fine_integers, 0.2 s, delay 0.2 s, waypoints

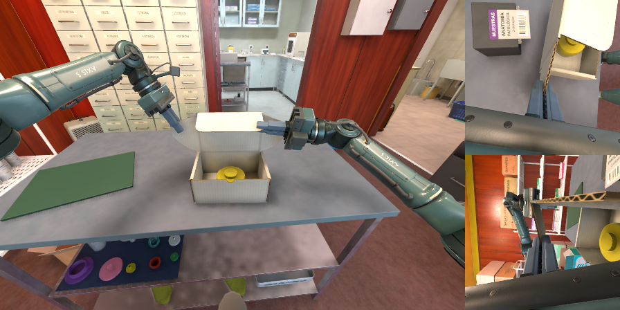R 535 -76 211, 13 99 3, 28 0 -96, 2. L 591 163 182, -1 -47 -89, -100 1 0, 3. Base. Head 0 34. Camera 118 0 406, 83 0 -56, 0 -100 0
53526,-7607,21147,-15420,-1199,-3301,245,59145,16266,18232,19420,-19560,4751,256,0,0,0,4,6005

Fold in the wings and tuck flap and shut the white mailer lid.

53557,-7427,21039,-15486,-1110,-3156,1115,59057,16139,18202,19425,-19539,4732,499,-3,-28,1,-49,6025
